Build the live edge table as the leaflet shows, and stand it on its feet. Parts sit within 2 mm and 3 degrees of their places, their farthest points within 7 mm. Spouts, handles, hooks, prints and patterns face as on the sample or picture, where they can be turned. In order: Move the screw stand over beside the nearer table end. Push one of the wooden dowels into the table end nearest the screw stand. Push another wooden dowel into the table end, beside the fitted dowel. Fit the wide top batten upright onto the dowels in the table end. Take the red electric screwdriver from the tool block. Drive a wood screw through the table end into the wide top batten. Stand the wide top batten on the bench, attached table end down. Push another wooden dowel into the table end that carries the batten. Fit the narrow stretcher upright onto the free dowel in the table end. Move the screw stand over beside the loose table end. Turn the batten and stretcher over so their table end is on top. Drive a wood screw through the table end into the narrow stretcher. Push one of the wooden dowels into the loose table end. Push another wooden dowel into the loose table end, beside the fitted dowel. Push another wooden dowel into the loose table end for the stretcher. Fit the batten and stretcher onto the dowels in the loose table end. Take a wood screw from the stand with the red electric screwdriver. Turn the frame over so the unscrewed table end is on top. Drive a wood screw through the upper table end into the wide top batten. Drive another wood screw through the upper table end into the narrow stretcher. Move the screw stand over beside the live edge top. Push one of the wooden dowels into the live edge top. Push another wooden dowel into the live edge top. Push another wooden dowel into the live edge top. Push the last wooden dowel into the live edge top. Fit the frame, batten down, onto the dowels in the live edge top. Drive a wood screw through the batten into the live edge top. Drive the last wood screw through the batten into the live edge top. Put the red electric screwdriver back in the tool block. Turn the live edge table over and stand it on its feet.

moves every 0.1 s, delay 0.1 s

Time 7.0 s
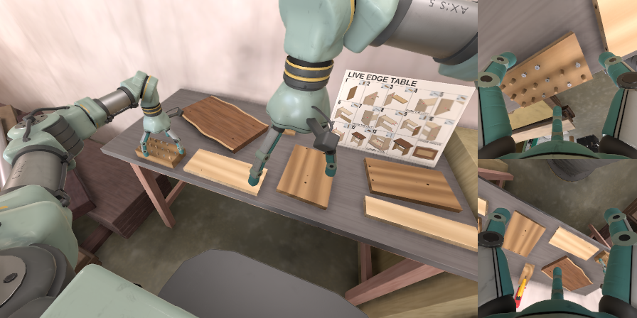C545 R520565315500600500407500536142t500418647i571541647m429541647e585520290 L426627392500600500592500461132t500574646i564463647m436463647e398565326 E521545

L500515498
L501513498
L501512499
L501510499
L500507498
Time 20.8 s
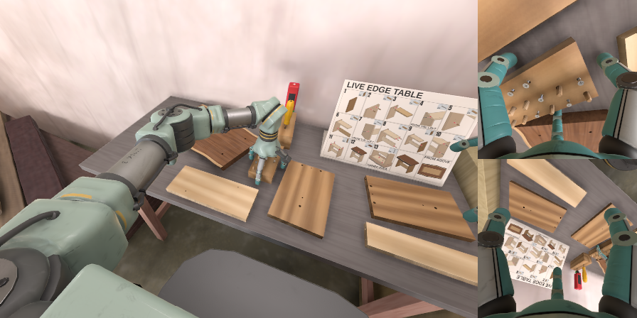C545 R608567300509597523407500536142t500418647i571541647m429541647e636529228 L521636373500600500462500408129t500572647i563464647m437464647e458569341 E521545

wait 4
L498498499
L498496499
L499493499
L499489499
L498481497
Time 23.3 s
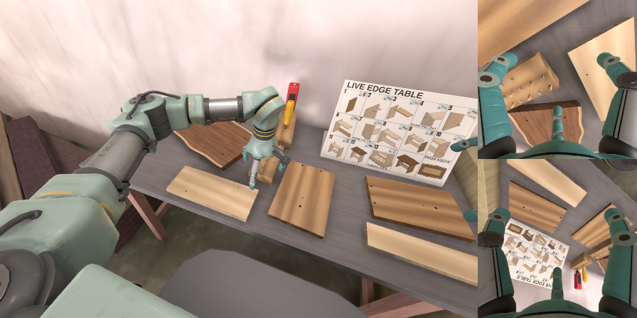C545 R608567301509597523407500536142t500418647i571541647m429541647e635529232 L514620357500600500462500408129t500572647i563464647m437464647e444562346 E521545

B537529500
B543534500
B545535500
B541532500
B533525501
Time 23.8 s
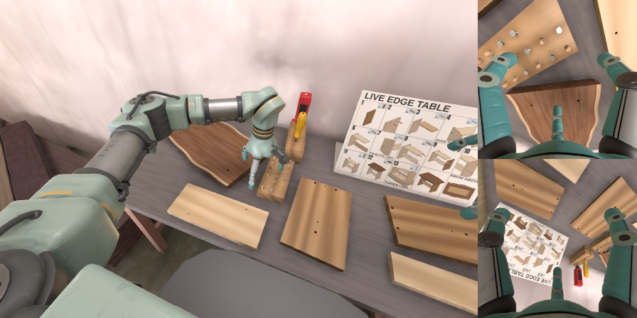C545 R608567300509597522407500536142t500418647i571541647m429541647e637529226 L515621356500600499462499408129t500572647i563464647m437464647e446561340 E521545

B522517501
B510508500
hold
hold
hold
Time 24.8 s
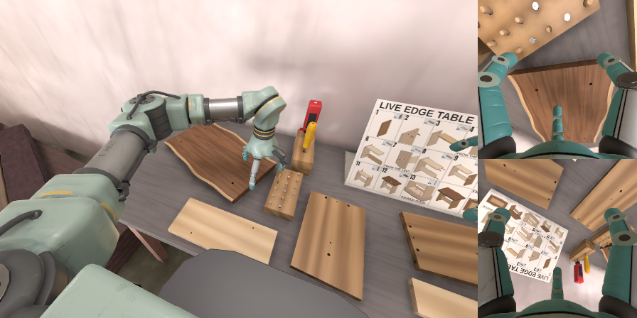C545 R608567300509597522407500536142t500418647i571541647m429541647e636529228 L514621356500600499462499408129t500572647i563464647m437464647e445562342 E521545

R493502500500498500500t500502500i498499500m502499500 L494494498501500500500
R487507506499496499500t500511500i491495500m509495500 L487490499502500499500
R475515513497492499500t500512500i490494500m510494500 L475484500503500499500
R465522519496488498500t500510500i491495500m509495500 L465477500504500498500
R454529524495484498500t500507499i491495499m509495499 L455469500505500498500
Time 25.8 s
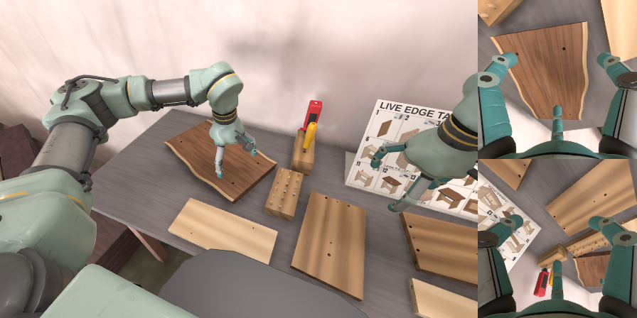C545 R577588317505599514400506497096t500439647i547527647m453527647e625535261 L483599357506599514462516409129t500572647i563464647m437464647e411549335 E521545

R446537529495480500500t500508500i490494500m510494500 L451466498506500498500
R446536528495480500500t500508500i490494500m510494500 L458470499505500498500
R446536528496480500500t500508500i490494500m510494500 L469478499504500499500
R447536528496480500500t500508500i489494500m511494500 L479484499
R447537528496480501500t500511500i489494500m511494500 L490491498
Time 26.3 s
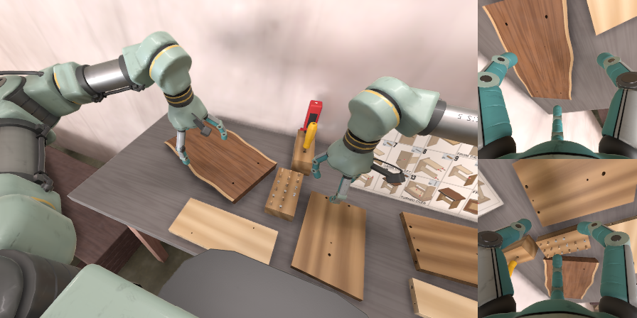C545 R554604330503600507406505468069t500451647i534520647m466520647e606544284 L466588357509597522463524410129t500572647i563464647m437464647e395545325 E521545

R448536528496481501500t500512500i489494500m511494500 L497496498501500500500
R453533525497482501500t500512500i489494500m511494500
R459527521497485501500t500512500i489493500m511493500
R470520515498488501500t500512500i495497500m505497500 L501498498
R480513510499492501500t500512500i495497500m505497500
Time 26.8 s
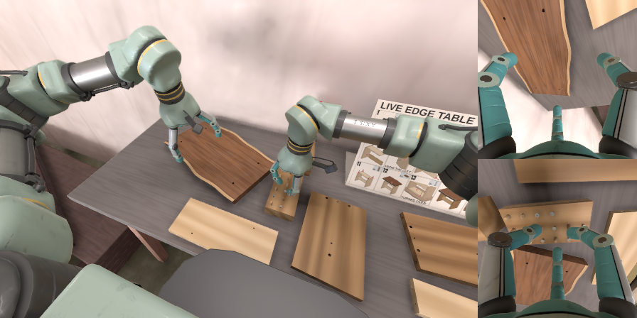C545 R531621342501600500419500441031t500470647i517510647m482510647e584552297 L465587356509597523463525410129t500572647i563464647m437464647e394545323 E521545

R490506504t500513500
Rt500504498i492496497m508496497
Rt500514493i479488488m521488488
R501498499t500504499i495497498m505497498
Rt500514495i487492492m513492492
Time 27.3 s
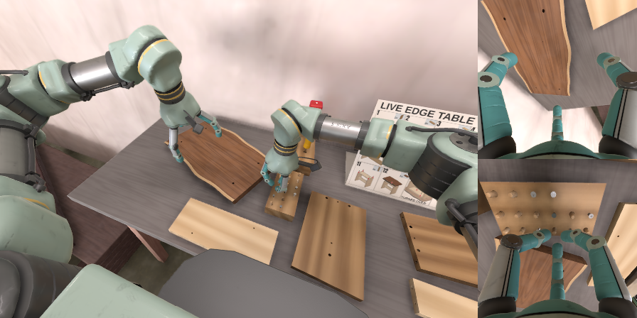C545 R528623344500600500422500438002t500487643i506502642m494502642e581554298 L465586356509597523463525411129t500572647i563464647m437464647e394544324 E521545

Rt500518491i479490484m521490484
Rt500496502i504504502m496504502
R502499498t500493505i509507505m491507505 L502499498
R503499498t500493504i510507504
Ri507504503
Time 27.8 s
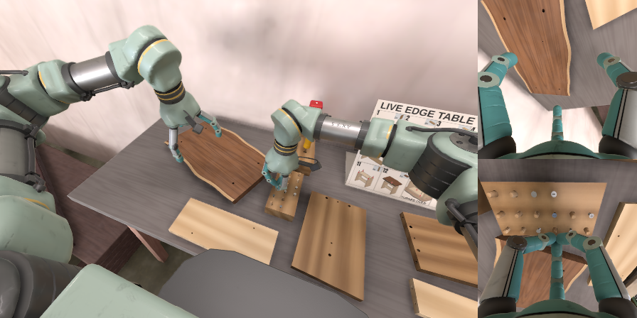C545 R528623344500600500421500438010t500485646i510506645m490506645e581554298 L465587356509597523463525410129t500572647i563464647m437464647e394545324 E521545

hold
Ri500500501
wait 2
R501500499
R501502500
R501505501500499500500
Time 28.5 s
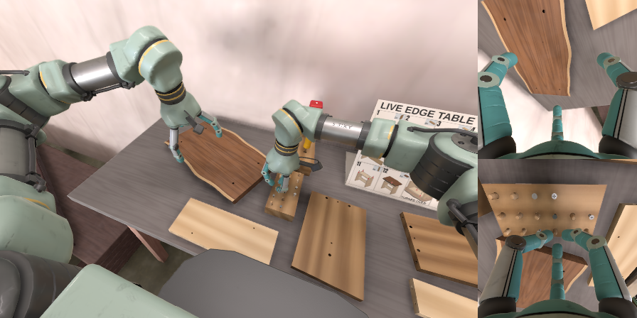C545 R528623344500600500421500438017t500484646i514508647m486508647e581554298 L465587356509597523463525411129t500572647i563464647m437464647e394545324 E521545

R501508501
R501510500
R501510499
R501508499
R501505499
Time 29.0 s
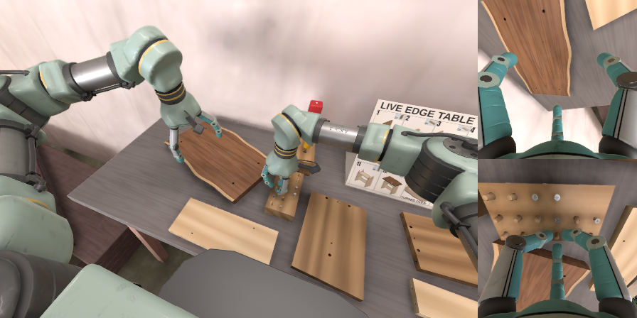C545 R529628345500600500422500437017t500484646i514508647m486508647e580557298 L465587356509597523463525411129t500572647i563464647m437464647e394545324 E521545

R501502499
hold
hold
hold
Rt500505500i495497500m505497500
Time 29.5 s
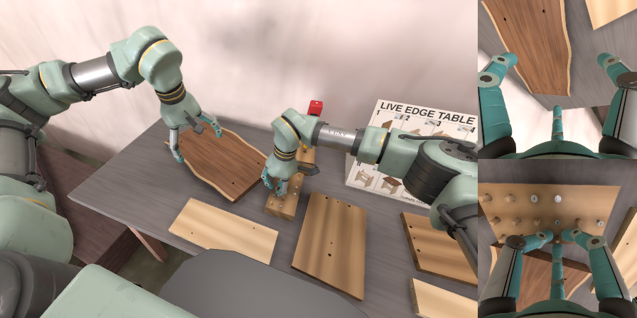C545 R529629345500600500422500437017t500484646i514508647m486508647e580558298 L465587356509597523463525411129t500572647i563464647m437464647e394545324 E521545

hold
Rt500505500i494497499
Rt500505500i494497499m505497499
Rt500505500i495497500m505497500
Rt500501499i497499498m503498498
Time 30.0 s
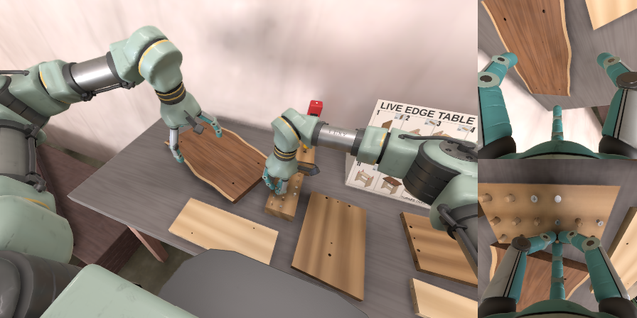C545 R529629345500600500422500437005t500490647i509505648m491505648e580558298 L465587356509597523463525411129t500572647i563464647m437464647e394545324 E521545

Rt500504497i493496495m507496495
Rt500506496i491495494m509495494
hold
hold
hold
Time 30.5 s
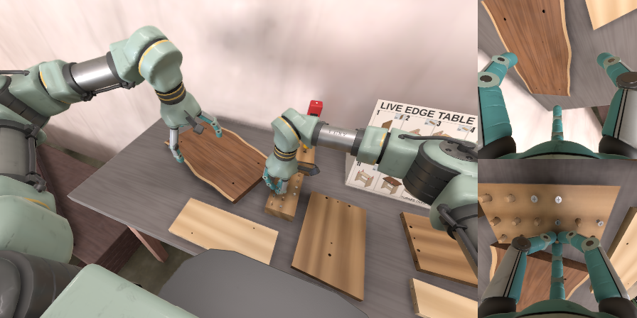C545 R529629345500600500422500437004t500490646i508504646m491505646e580558298 L465587356509597523463525411129t500572647i563464647m437464647e394545324 E521545

hold
hold
R500497498
R500496498
R500493498
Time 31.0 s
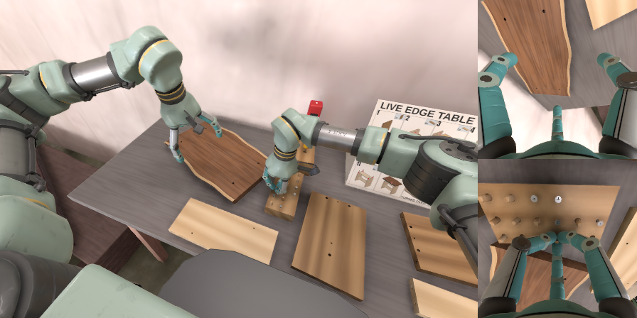C545 R529628345500600500422500437004t500490646i508504646m491505646e580557298 L465587356509597523463525411129t500572647i563464647m437464647e394545324 E521545

R501491498
R501488499
R501485498
R504482498
R510482496
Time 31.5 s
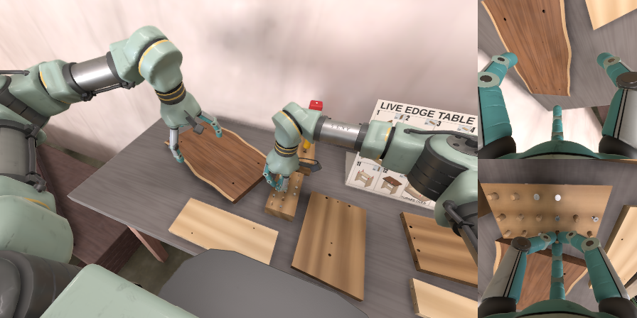C545 R529623344500600500422500437004t500490646i508504646m491505646e581554298 L465587356509597523463525411129t500572647i563464647m437464647e394545324 E521545

R521484494
R533488491
R547493489
R557499487
R563503485
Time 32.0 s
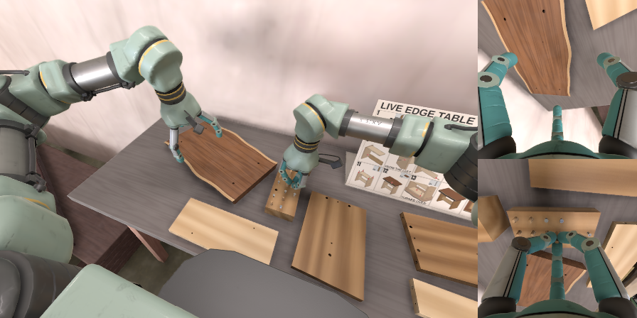C545 R545619341500600500422500437004t500490646i508504646m491505646e595550292 L465587356509597523463525411129t500572647i563464647m437464647e394545324 E521545

R566504484
R566504484
R565504484
R558506485500500500500
R550507487
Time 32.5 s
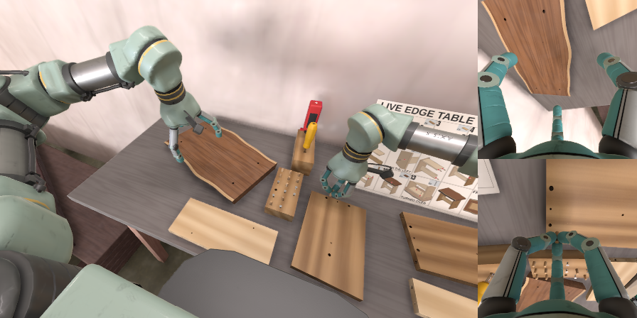C545 R575622335500600500422500437004t500490646i508504646m491505646e614550277 L465587357509597523463525411129t500572647i563464647m437464647e393545324 E521545

R536509491
R525509494500501500500
R513507496
R505505498
hold
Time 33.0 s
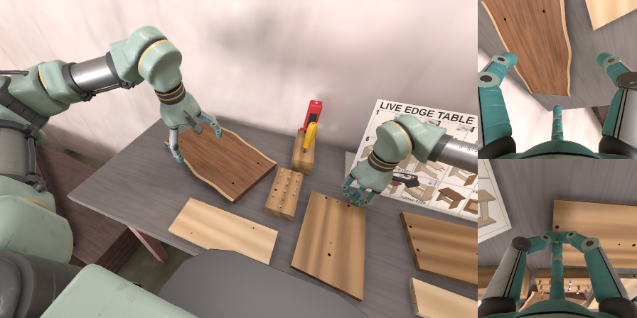C545 R586626332500600500422500438004t500490646i508504646m491505646e619552271 L465587357509597523463525410129t500572647i563464647m437464647e393545324 E521545

hold
Ri493495496m508496496
R500499498
hold
hold
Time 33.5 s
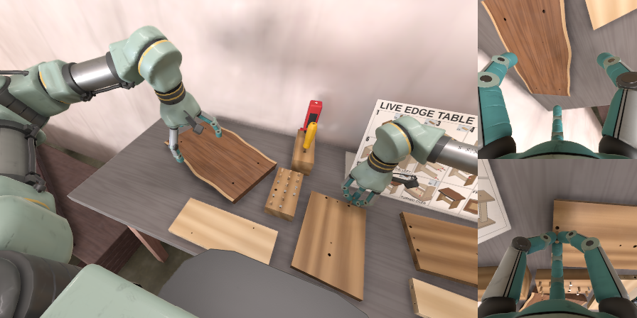C545 R586626332500600500421500438004t500490646i508504646m491505646e619553271 L465587357509597523463525411129t500572647i563464647m437464647e394545324 E521545

R501501499
R501503498
R501506498
R501507498
R501507498
R500506498
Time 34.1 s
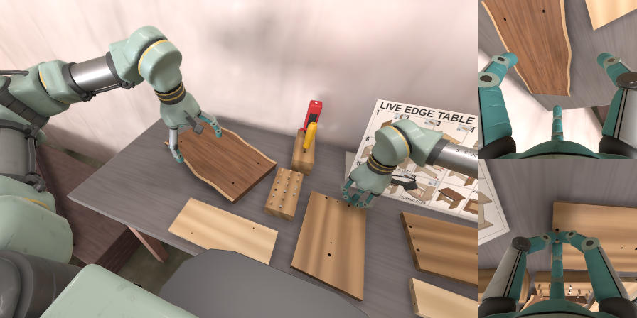C545 R586629332500600500421500438004t500490646i508504646m491505646e619555271 L465587357509597523463525411129t500572647i563464647m437464647e394545324 E521545

R500505499
R500503499
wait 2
Rt500503498i496498498m504498498
Rt500501500i499500500m500500501
Rt500498500i501501500m499501500
Rt500497500i503501500m498501500
Rt500496500i503502500m497502499
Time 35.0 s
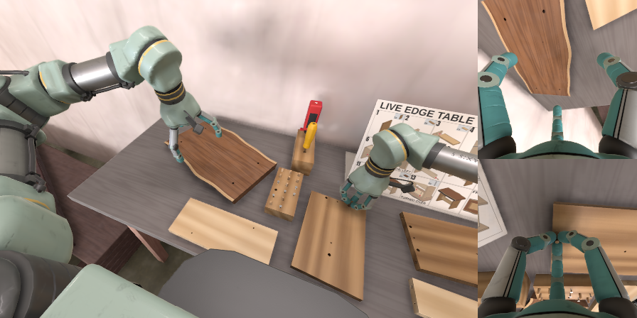C545 R586631332500600500422500438006t500488647i509505647m490505647e619556271 L465587357509597523463525411129t500572647i563464647m437464647e394545324 E521545

hold
Rt500499500i502502500
hold
R500495499i501501500
R500490499
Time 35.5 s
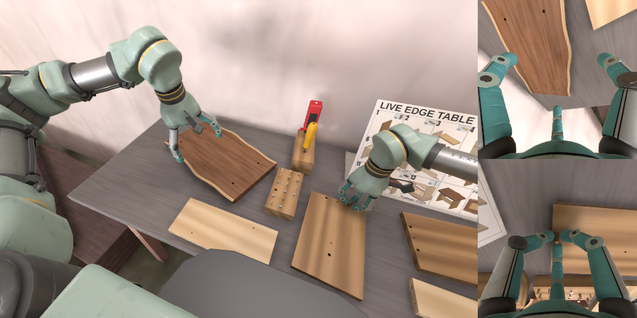C545 R586630332500600500421500438013t500485646i513507647m488507646e619555271 L465587357509597523463525411129t500572647i563464647m437464647e394545324 E521545

R501486499
R501484499
R501486498t500499500
hold
hold
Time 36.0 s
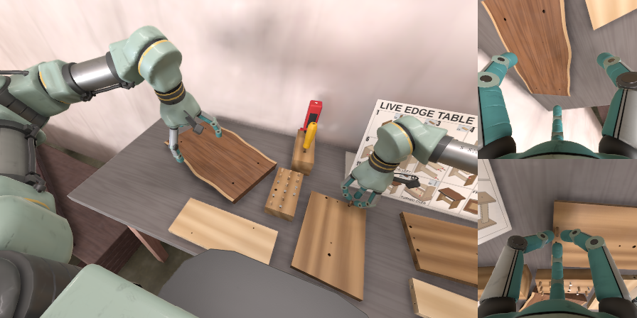C545 R586625332500600500422500438014t500485646i513507647m488507646e620552271 L465587357509597523463525411129t500572647i563464647m437464647e394545324 E521545

hold
Rt500504500i496498500m503498500
R500499500t500505500i495498500m504498500
R500500500i495497500m504498500
Rt500505500i495497500m504498500
R500502499500500499500t500505500i495497500m504498500
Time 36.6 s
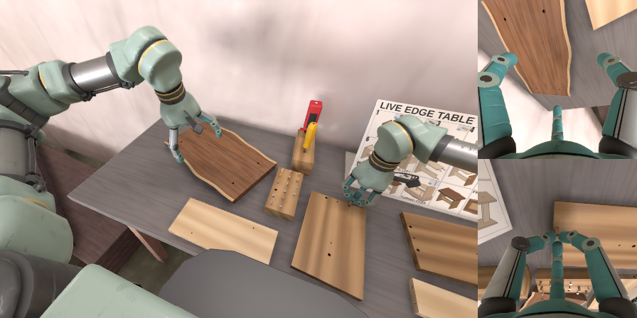C545 R586625332500600500422500438004t500490646i508505647m491505647e619552271 L465587357509597523463525411129t500572647i563464647m437464647e394545324 E521545

R500503499t500505500m504498500
R500506498t500503500i498499499
R500508498t500504498i493496496m506497497
R500509498t500505498i492495496m506496497
R500510499
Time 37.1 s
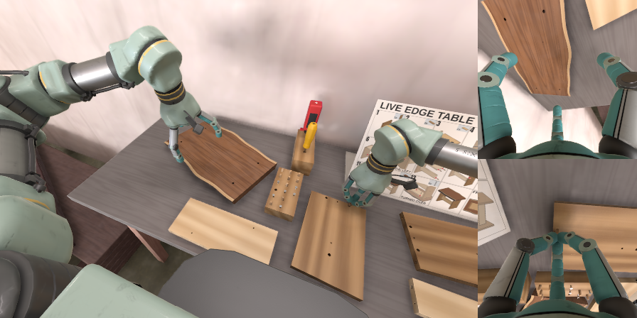C545 R586629332501600500421501438000t500493647i505503647m494503647e619554272 L465587357509597523463525411129t500572647i563464647m437464647e394545324 E521545

R500511499t500506497i491495495m507496496
R501513499
R501514499i491494495m506497497
R501514499
R501513499m507496496
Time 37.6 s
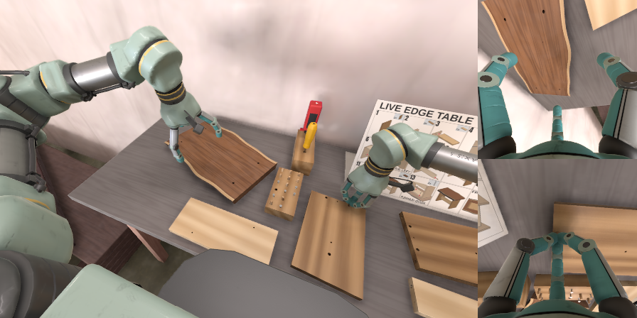C545 R586631333501600501421501438000t500494646i505503647m495503646e619556273 L465587357509597523463525411129t500572647i563464647m437464647e394545325 E521545

hold
hold
R500503499t500503499i495497498m503498499
R498494499500498500500t500500501i499500500m500500501
R491489499500494500500t500498500i501501500m499501500
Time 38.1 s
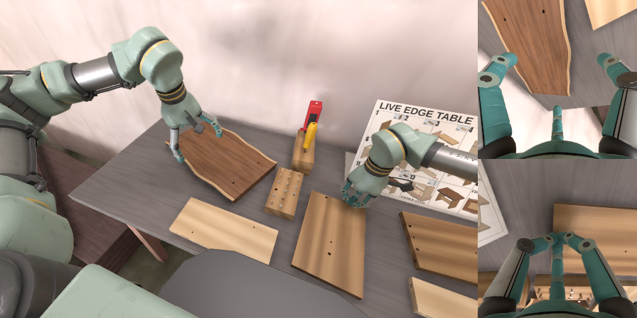C545 R586630333501600500422501437000t500493647i507503648m494504647e619555272 L465587357509597523463524410129t500572647i563464647m437464647e394545325 E521545

R481486499500489500500t500497499i502501499m498501499
R466485499500482500500t500494499i505503499m495503499
R453487499500474500500t500492500i507505499m493504500
R442490501500467500500i506504500m493503501
R435493503500463500500m495502501
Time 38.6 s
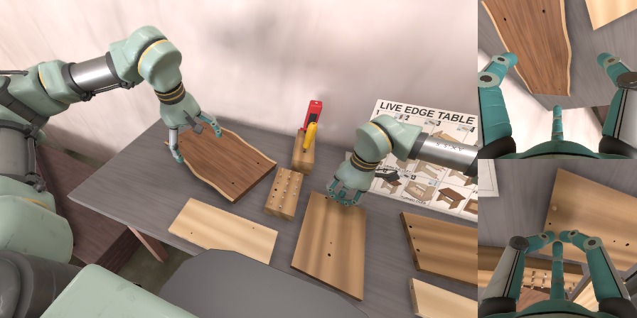C545 R570625333501600500446501416013t500485647i513507647m488507646e612551279 L465587356509597523463525411129t500572647i563464647m437464647e393545324 E521545

R431496503500461501500
R431496502500462501500
R438496501500465500500
R447496501500470500500 L501498498
R461497501500477500500
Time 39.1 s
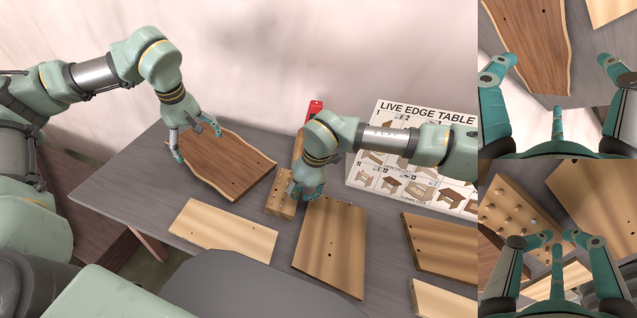C545 R540623334501600500501500400017t500484647i514508647m486508647e594548292 L465587356509597523463525410129t500572647i563464647m437464647e394545324 E521545

R474498500500484501500
R487498500
hold
hold
R501499498
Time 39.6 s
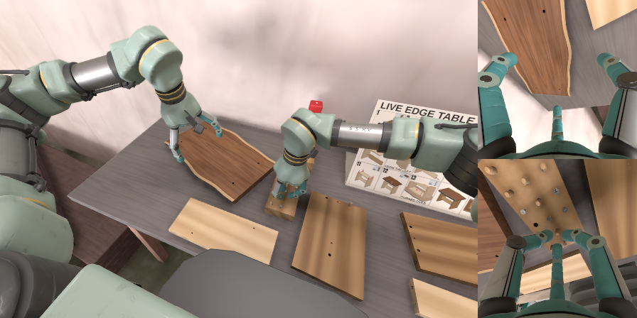C545 R533623335500600500515500401017t500484647i514508647m486508647e588548295 L465587356509597523463525411129t500572647i563464647m437464647e394544324 E521545

hold
hold
R500501498
R501503498
R501506498
R501508499
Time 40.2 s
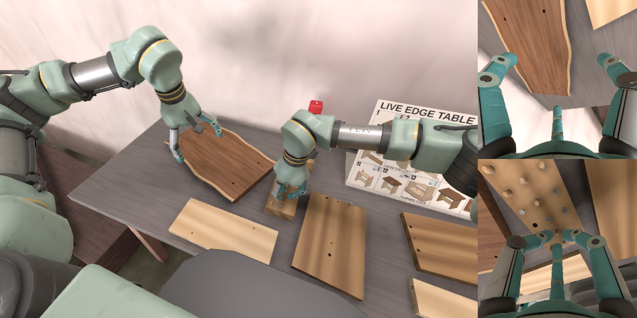C545 R533624335500600500515500401017t500484647i514508647m486508647e589549295 L465587357509597523463525411129t500572647i563464647m437464647e394544324 E521545

R500509499
R500509499
R500508498
R501506498
hold
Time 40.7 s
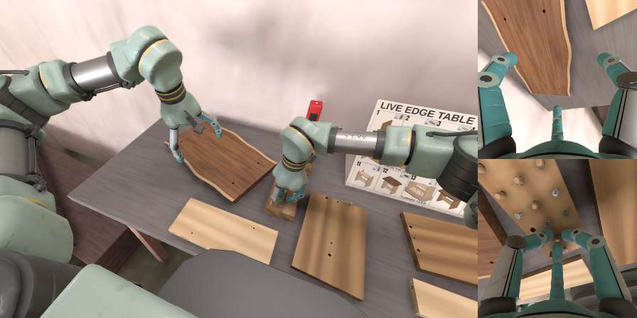C545 R533629335500600500515500401017t500484647i514508647m486508647e588552295 L465587356509597523463525411129t500572647i563464647m437464647e394545324 E521545

hold
hold
hold
Rt500506500i495497500m505497500
hold
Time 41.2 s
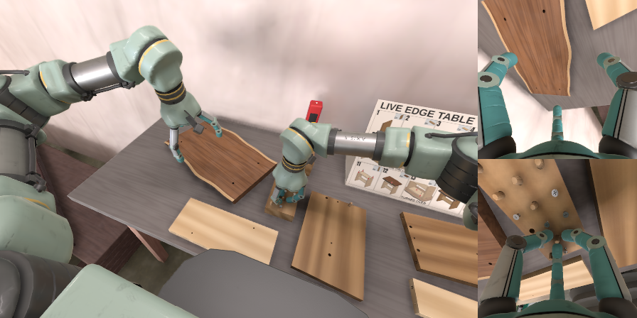C545 R533629335500600500515500401012t500486647i512507647m487507647e588552295 L465587357509597523463525411129t500572647i563464647m437464647e394544324 E521545

Rt500506500m505497500
Rt500506500i495497500m505497500
Rt500506500i495497500m505497500
Rt500503498i496498498m504498498
Rt500505496i492495494m508495494
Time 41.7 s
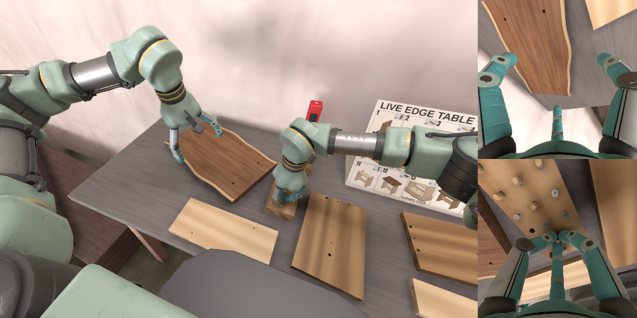C545 R533629335500600500515500401004t500491648i509505648m491505648e588552295 L465587357509597523463525411129t500572647i563464647m437464647e394545324 E521545

Rt500507495i490494493m510495493
Rt500507496i491495494m509495494
Ri492496495m508496495
hold
hold
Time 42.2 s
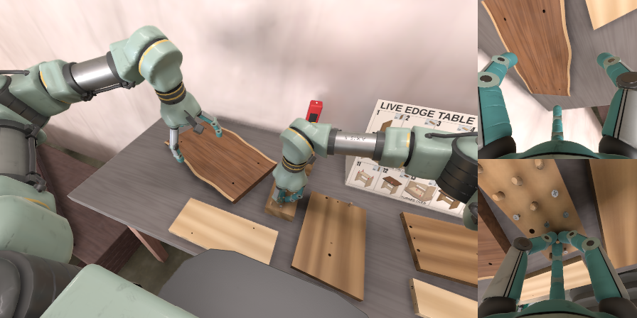C545 R533629335500600500515500401003t500491646i509505646m491505646e588552295 L465587356509597523463525411129t500572647i563464647m437464647e394545324 E521545

hold
R500497499
R500496499
R500493499
R501491498
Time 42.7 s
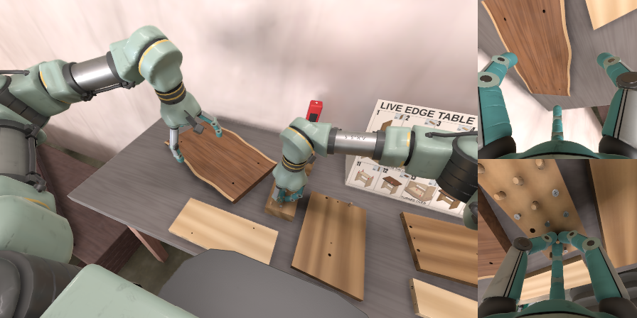C545 R533628335500600500515500401003t500491646i509505646m491505646e588551295 L465587356509597523463525411129t500572647i563464647m437464647e394544324 E521545

R501486498
R502483498
R506481499500501500500
R513482500500502500500
R526487502500505500500
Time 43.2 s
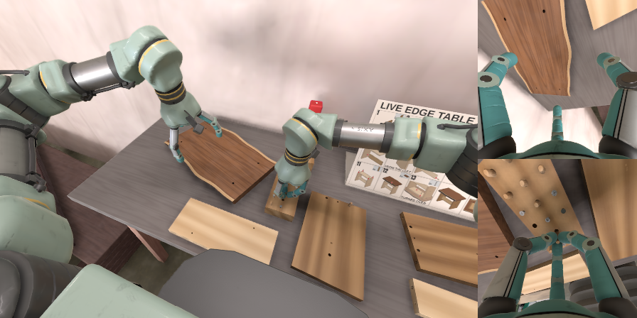C545 R535621335500600500513500401003t500491646i509505646m491505646e590547294 L465587356509597523463525411129t500572647i563464647m437464647e394544324 E521545

R539492504500507500500
R554498506500510500500
R563503506500512500500
R563507506500512500500
R555510505500511499500
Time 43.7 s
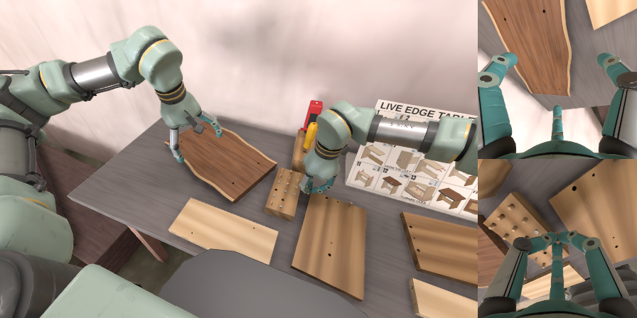C545 R558621338500600500498500400003t500491646i509505646m491505646e603546286 L465587357509597523463525411129t500572647i563464647m437464647e394544324 E521545

R541510504500508499500
R528510502500506499500
R515508501
R506506499
R502503499501500500500
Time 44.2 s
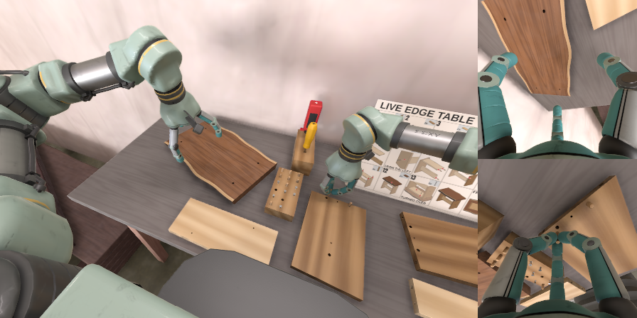C545 R570626340501600500489500401003t500491646i509505646m491505646e608549283 L465587357509597523463525411129t500572647i563464647m437464647e394545324 E521545

hold
hold
hold
R500500499
R500502499
R500505499
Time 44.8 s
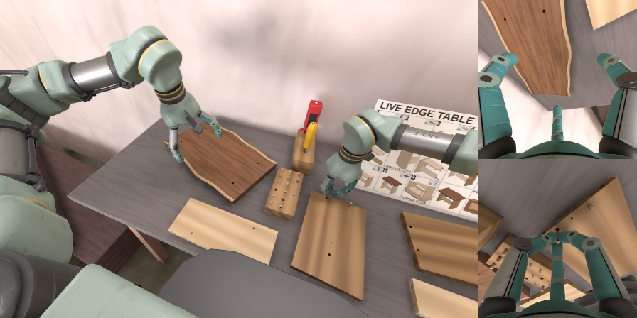C545 R570627340501600500489500401003t500491646i509505646m491505646e608550283 L465587357509597523463525411129t500572647i563464647m437464647e394545324 E521545

R501507498
R501508498
R500507498
R500505499
R500503499
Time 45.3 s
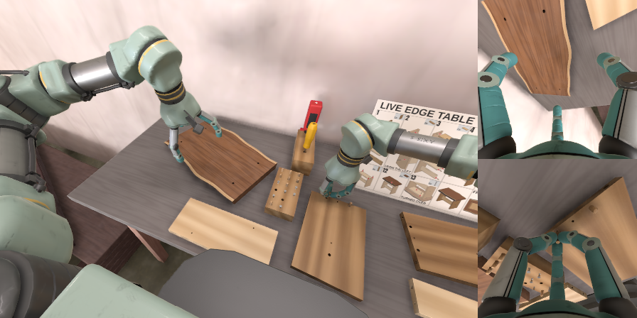C545 R570630340501600500489500401003t500491646i509505646m491505646e608552283 L465587357509597523463525411129t500572647i563464647m437464647e394545324 E521545

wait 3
Rt500503499i496498498m504498498
R501499498t500499500i500500501m501500500
Rt500498500i501501500m499501500
Rt500497500i502501500m498501500
Rt500497499i503502499m497502499
Rt500497500
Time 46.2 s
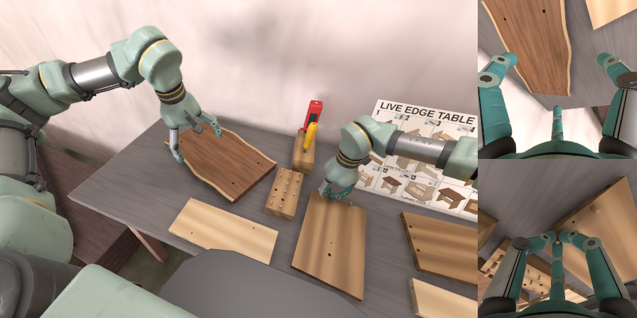C545 R571631340501600500489500401008t500489647i510506647m489506647e608552283 L465587357509597523463525410129t500572647i563464647m437464647e394545324 E521545

R500498499i502501500m498501500
Rt500498500
R500495499
R500491498t500499500
R501486498500500501500
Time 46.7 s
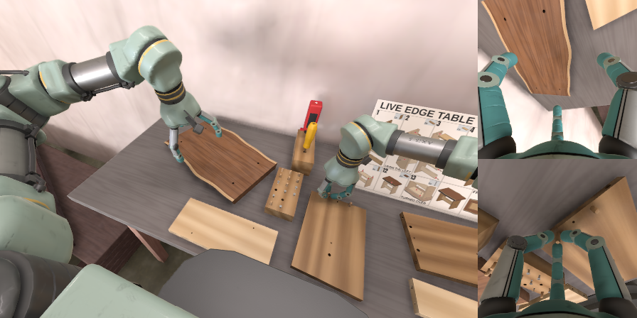C545 R570629340501600500489500401013t500485646i512507646m487507646e608552283 L465587357509597523463525411129t500572647i563464647m437464647e394545324 E521545

R501484498i501500500
R501486499
hold
hold
hold
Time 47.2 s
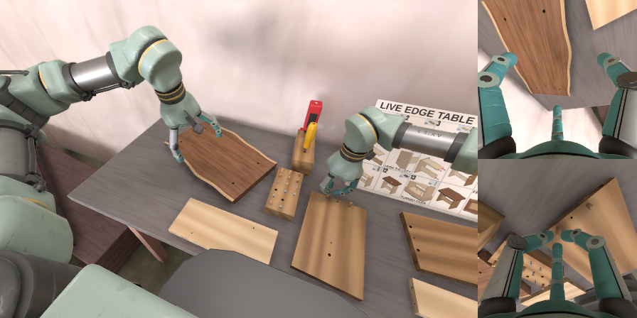C545 R571625340500600500489500401014t500485646i513507646m487507646e608549282 L465587357509597523463525411129t500572647i563464647m437464647e394545324 E521545

Rt500504500i497498500m503498500
R500500498i496498500m504498500
Rt500505500m504498500
R500501498t500504500i496498500m504498500
R501502499t500504500i496498500m504498500
R501504499t500504500i496498500m504498500
